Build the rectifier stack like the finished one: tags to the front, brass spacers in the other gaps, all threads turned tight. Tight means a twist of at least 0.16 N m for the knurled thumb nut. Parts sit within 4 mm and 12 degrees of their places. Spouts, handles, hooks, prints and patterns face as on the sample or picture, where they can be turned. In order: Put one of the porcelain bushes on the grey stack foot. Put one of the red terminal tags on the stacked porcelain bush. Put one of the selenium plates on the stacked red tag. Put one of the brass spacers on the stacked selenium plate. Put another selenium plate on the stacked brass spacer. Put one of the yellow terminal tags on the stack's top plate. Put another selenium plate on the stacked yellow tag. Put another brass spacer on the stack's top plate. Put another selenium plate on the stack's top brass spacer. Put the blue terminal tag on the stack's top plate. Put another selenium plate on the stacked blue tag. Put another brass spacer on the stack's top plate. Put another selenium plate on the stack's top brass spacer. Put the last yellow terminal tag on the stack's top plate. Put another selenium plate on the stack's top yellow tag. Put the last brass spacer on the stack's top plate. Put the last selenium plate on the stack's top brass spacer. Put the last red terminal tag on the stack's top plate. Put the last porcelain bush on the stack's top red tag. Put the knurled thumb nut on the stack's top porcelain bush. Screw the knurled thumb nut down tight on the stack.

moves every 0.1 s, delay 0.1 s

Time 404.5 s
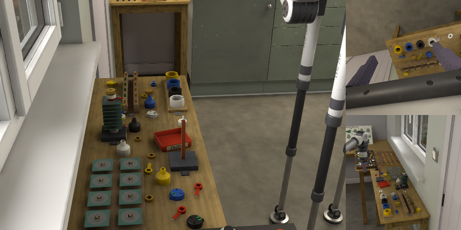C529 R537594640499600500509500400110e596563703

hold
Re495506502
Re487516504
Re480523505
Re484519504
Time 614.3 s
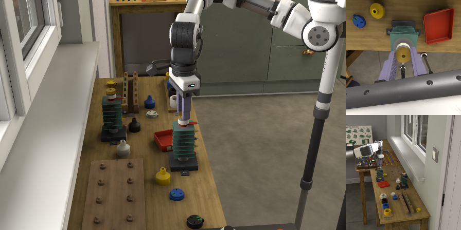C529 R506647509500600500475500597027e532577595

R501502500501557500500e499503500
R501502500500557500500
R501502500501557500500e500497498
R501502499501557500500e498504499
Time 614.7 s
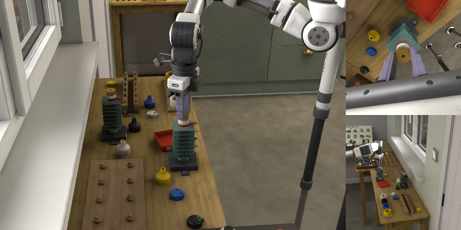C529 R506647509500600500550501586027e533576595

R501502499500555500500
R501502499500548499500
R501502499500539499500
R500502499500524500500
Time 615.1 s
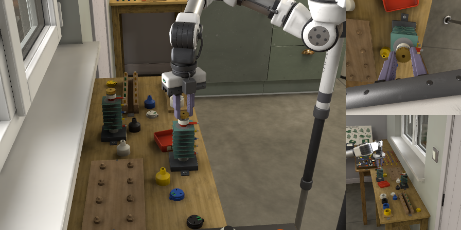C529 R506647509500600500594500534027e533575594

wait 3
R500502499500500500510
R500502499500500500509
hold
hold
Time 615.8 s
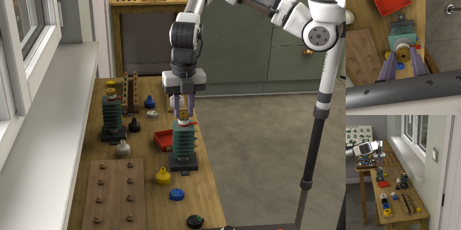C529 R506647509500600500598500520027e533573594

hold
hold
R501499500500492500500
R500499500500479500500
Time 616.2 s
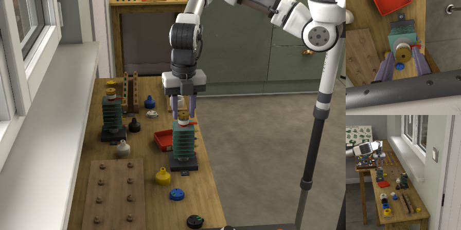C529 R506648508500600500598500520036e533573594

R500500500500463499500
R500500500500450499500e496516504
R500501500499443500500
R500500500499440500500
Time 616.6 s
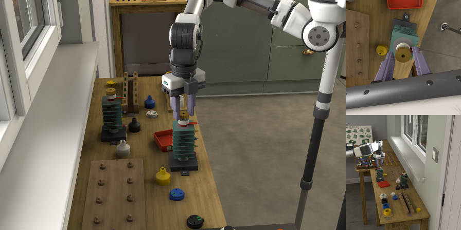C529 R506648508500600500580499561036e532577594

R500500500500440500500
R500500500500440500500
R500500500500440500500
R500500500500440500500
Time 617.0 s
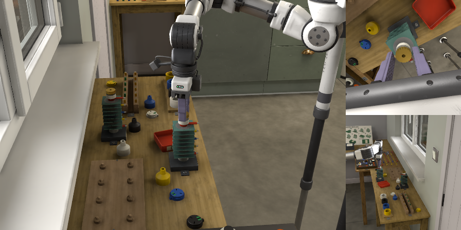C529 R506648508500600500510500600036e531582596

R500500500499440500500
R500500500499439500500
R500501500500439500500
R500500499500440500500
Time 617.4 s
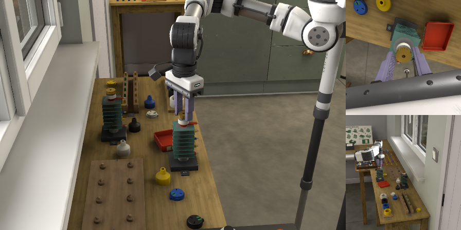C529 R506648509500600500433500574036e530586597

R500500500500440500500
R500500500500440500500e498512500
R500500500500440500500
R500500500500440499500
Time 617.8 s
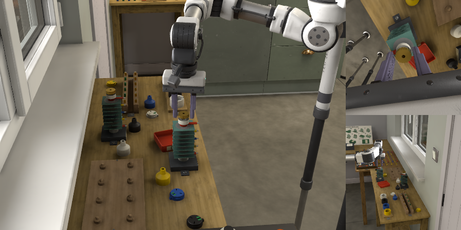C529 R506648509499600500400499500036e530590597

R500500500500440499500
R500500500500440500500
R500500500499440500500
R500500500499440500500
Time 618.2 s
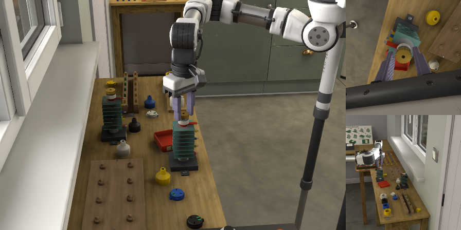C529 R506648508500600500432500427036e529594597

R500500500500440500500
R500500500500439500500
R500500500500439500500
R500500500500440500500
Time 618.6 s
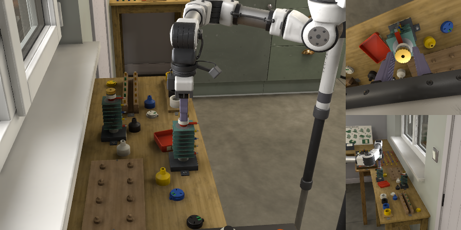C529 R506648508500600500508500400036e529596597

R500500500500445500500
R500500500500453500500e499508499
R500500500500467500500
R500500500500483500500
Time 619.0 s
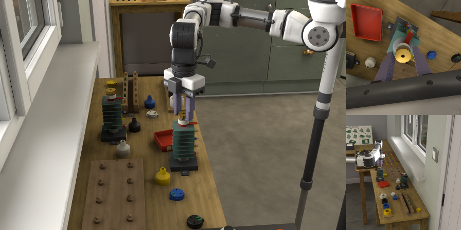C529 R506648509500600500574500433036e529598597

hold
hold
R500500500500501500484
hold
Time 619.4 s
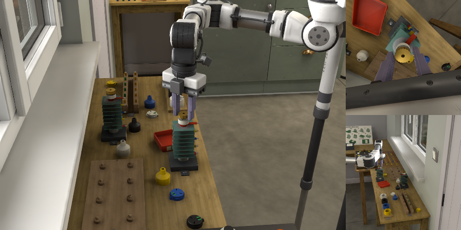C529 R506648509500600500584500445036e529599597

hold
hold
hold
hold
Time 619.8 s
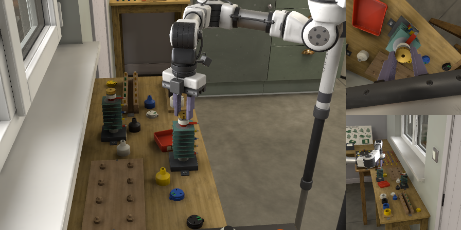C529 R506648509500600500583500445027e529599597

hold
hold
R501500500500514500490
R501500500500530500500
R501500500500546500500
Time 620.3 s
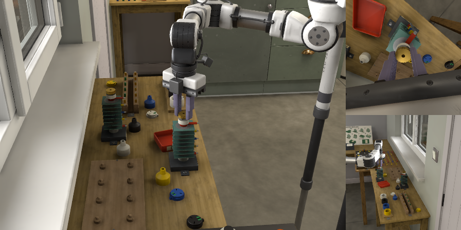C529 R506648509500600500576500435027e529599597

R501500500500554500500
R501500499500559500500
R501501499500561500500
R501501499500561500500
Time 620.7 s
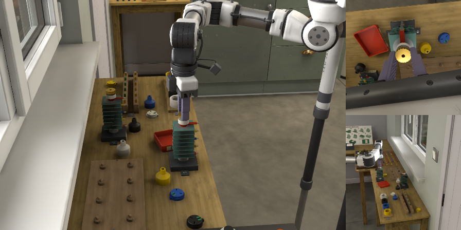C529 R506648509500600500513500401027e529597597

R501501499501561500500
R501501499500561500500
R501500499500561500500
R501500499500560499500
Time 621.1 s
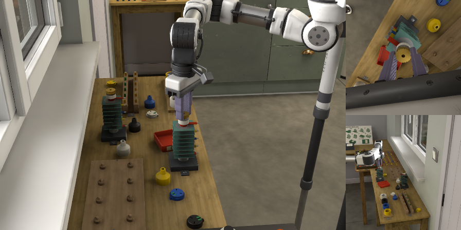C529 R506648509499600500435499424027e529594597

R501501499500560500500e500496498
R500501499500561500500
R500501499500561500500
R500501499500561500500
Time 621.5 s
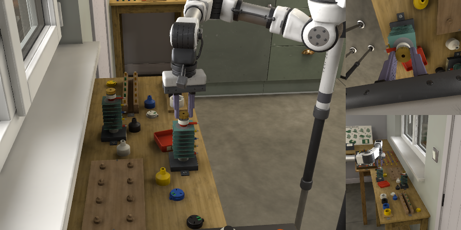C529 R506648509500600500400500496027e529591597

R500501499500561500500
R500501499500561500500
R500501499500561500500
R500501499501561500500
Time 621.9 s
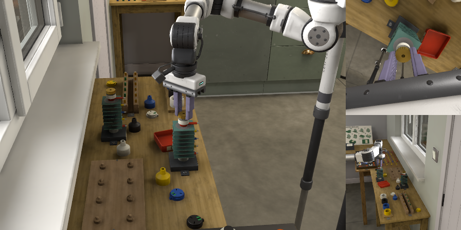C529 R506648509500600500430500571027e530588597

R500501499501560500500
R500501499501560500500e501491498
R500501499501560500500
R500501500501560500500
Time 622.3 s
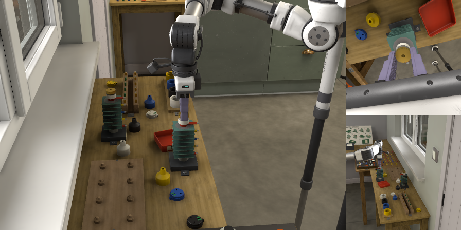C529 R506648509500600500505500600027e531583596

R500501500501560500500
R500501500501561500500
R500501500501559500500
R500501500501552500500
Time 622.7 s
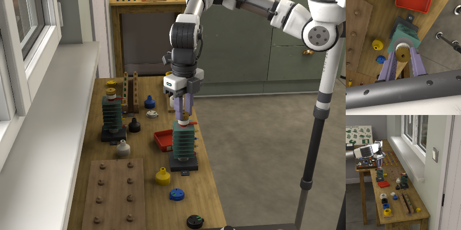C529 R506648509500600499577500563027e532578595

R500501500501541500500
R500501500501524500500
hold
R500501500500502499500
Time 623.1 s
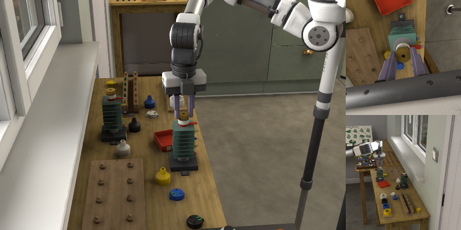C529 R506648508500600500598500520027e533574594

hold
hold
R500500500500499500510
R500500500500499500509
hold
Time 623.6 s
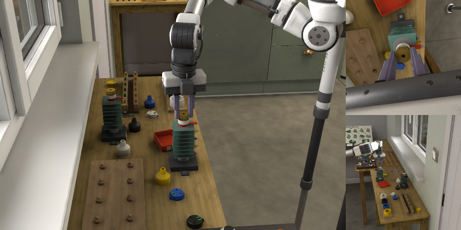C529 R506648508500600500598500520027e533573594

hold
hold
hold
R500500500500492500500e498507500
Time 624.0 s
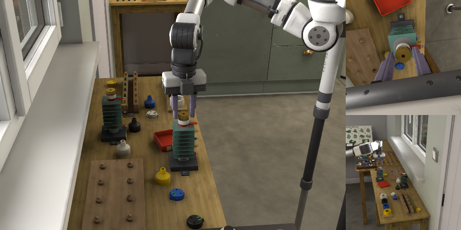C529 R506648508500600500598500520036e533574594

R500500500500479500500
R500501500500463500500
R500500500500450500500
R500500500500443500500
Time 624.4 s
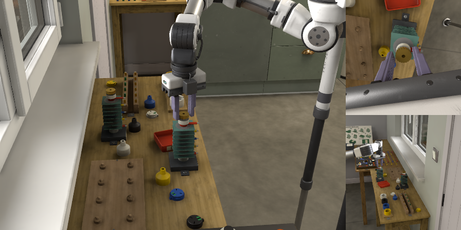C529 R506648509500600500585500552036e532577595

R500500500500440500500
R500500500500440500500
R500500500500440500500
R500500500500440500500
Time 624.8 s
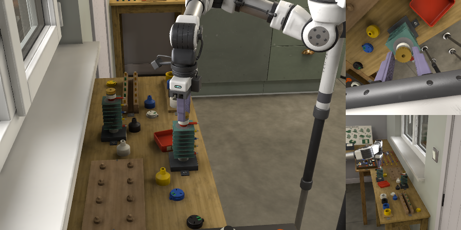C529 R506648508500600500520500598036e531581596

R500501500500440499500
R500500500500440500500
R500500500499439500500
R500500500499439500500
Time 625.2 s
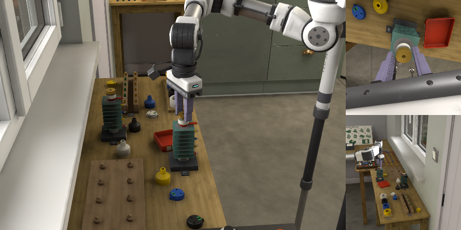C529 R506648509500600500441500581036e530586596

R500500500500440499500e498512501
R500500500500440500500
R500500500500440500500
R500500500500440500500
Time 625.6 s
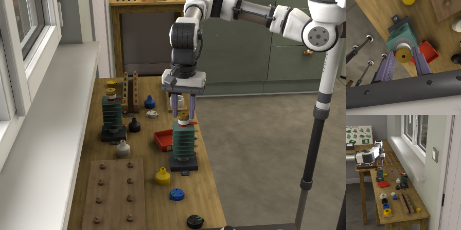C529 R506648509500600500401500511036e530590597

R500500500500440500500
R500500499499440500500
R500500500500440499500
R500500500500440500500
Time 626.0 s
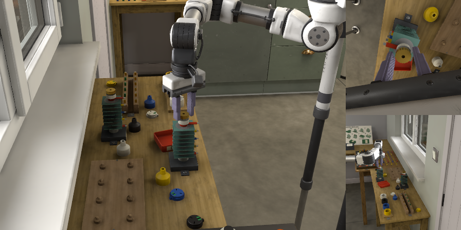C529 R506648508500600500425499434036e529593597

R500500500500439500500
R500500500499439500500
R500500500500440499500e499509500
R500501500500440500500
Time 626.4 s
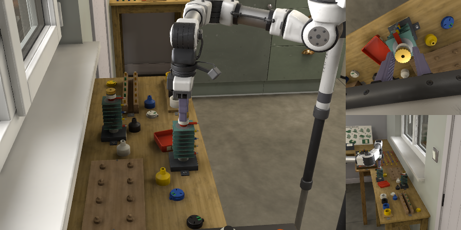C529 R506648509500600499498499400036e529595597

R500501500500440500500
R500500500500444500500
R500499500500453500500
R500500500500467500500
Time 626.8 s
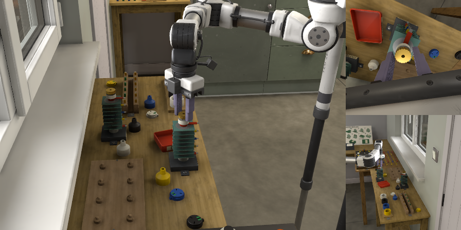C529 R506648509500600500570500428036e529598597

R500500500500484500500
hold
R500500500500500500500
R500500500500500500484
hold
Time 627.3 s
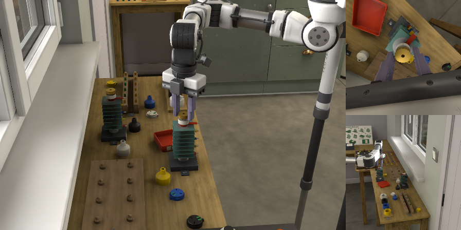C529 R506648509500600500583500445036e529599596

hold
hold
hold
hold
hold
R501500500500500500490
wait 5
R501500500500515500500
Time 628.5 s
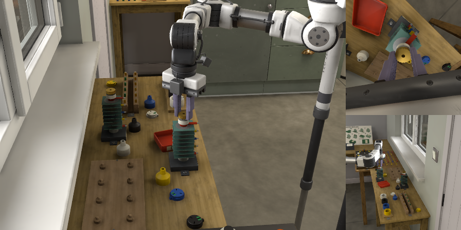C529 R506648509500600500583500445027e529599596

R501500500500530500500
R501500500500546500500
R501500500500555500500e500497499
R501500499500560500500
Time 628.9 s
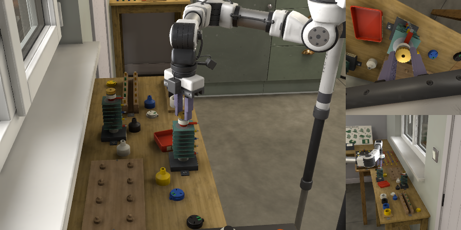C529 R506648509500600500560500420027e529598597

R501500499500560500500
R501500499500560500500
R501500499501561500500
R501500499501561500500
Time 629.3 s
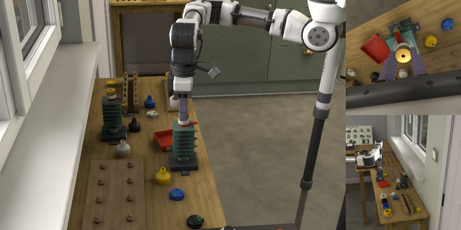C529 R506648509500600500482499402027e529596597

R501500499500561500500e500496499
R501500499500561500500
R501500499500561500500
R501500499500561500500
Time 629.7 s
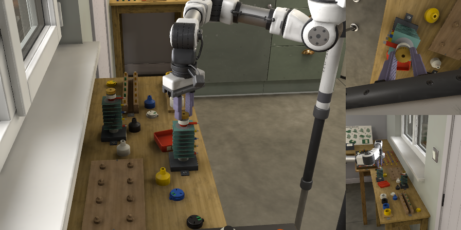C529 R506648509500600500415500447027e529593597

R500500499500561500500
R500500499500561500500
R500500499501561500500
R500500499501561500500
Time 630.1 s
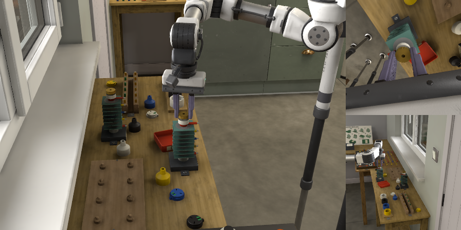C529 R506648509500600500404500527027e530590597

R500500499500560500500
R500500499500560500500e501494499
R500500499500561500500
R500500499501561500500
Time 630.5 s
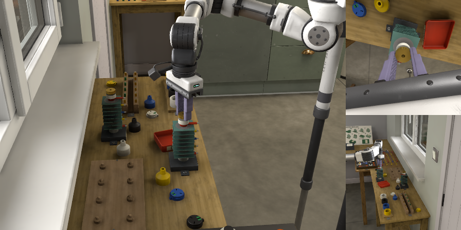C529 R506648509500600500455500589027e530586597

R500500499501560500500
R500500500501560500500
R500500500501560500500
R500500500501560500500
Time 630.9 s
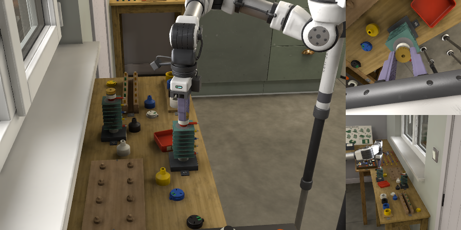C529 R506648509500600500535500593027e531582596

R500500500501559500500
R500500500501552500500
R500500500501541500500
R500500500501524500500e500497498
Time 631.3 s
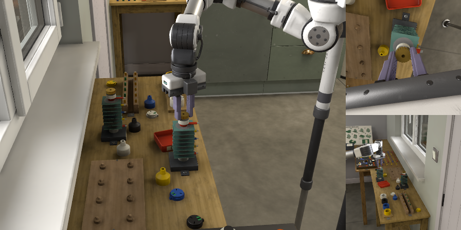C529 R506648508500600499591500541027e532576595

R500500500501510500500
hold
hold
R500500500500500500510
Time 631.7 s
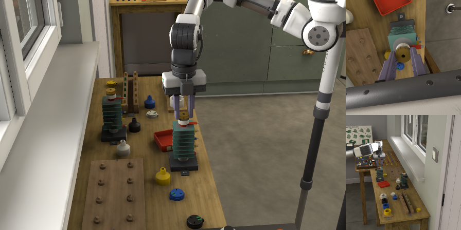C529 R506648508500600500598500520027e533576595

R500500500500500500509
hold
hold
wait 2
R500500500500498500500
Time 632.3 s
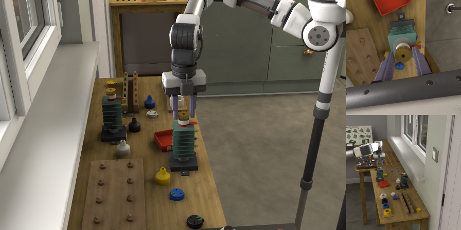C529 R506648508500600500598500520036e533576595

R500500500500486500500
R500500500500471500500
R500500500500455500500
R500500500500446500500
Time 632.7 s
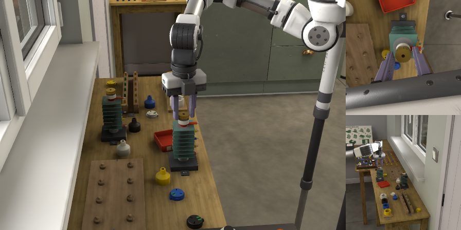C529 R506648508500600500593500538036e532577595

R500500500500441500500
R500500500500440500500
R500500500500440500500
R500500500500440500500
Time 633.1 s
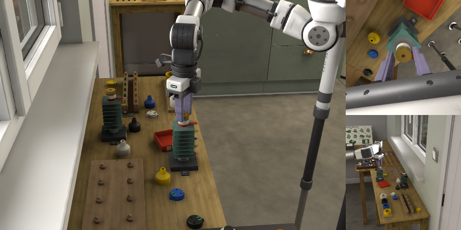C529 R506648508500600500540500592036e531581596

R500501500500439499500e497515501
R500500500500439500500
R500500500499440500500
R500500500499440500500
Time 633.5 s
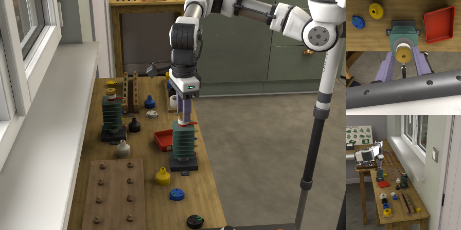C529 R506648509500600500459500591036e530586596

R500500500500440500500
R500500500500440500500
R500500500500440500500
R500500500500440499500
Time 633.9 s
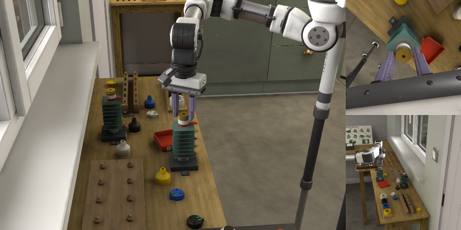C529 R506648509500600500405500531036e530590597

R500500500500440500500
R500500499500440500500
R500500500499440500500e499511501
R500500500500439499500
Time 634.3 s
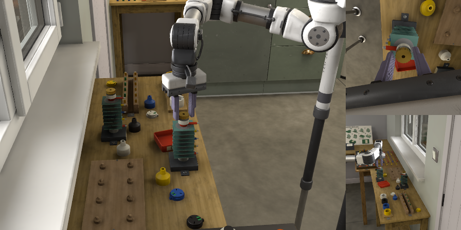C529 R506648509500600500413500451036e529593597

R500500500500439500500
R500500499500440500500
R500500500500440500500
R500500501500440500500
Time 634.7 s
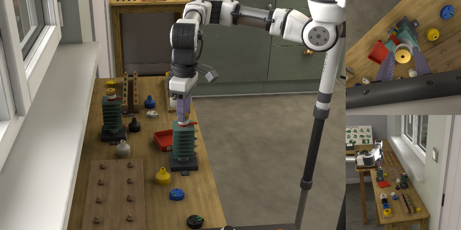C529 R506648508500600500478500403036e529596597

R500500500500440500500
R500500500500441499500
R500500500500448499500
R500500500500459500500
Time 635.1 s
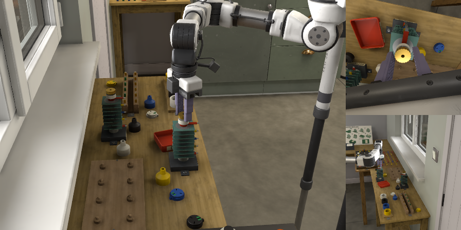C529 R506648508500600500556500417036e529598596

R500500500500476500500
R500500500500490500500
hold
R500500500500500500484
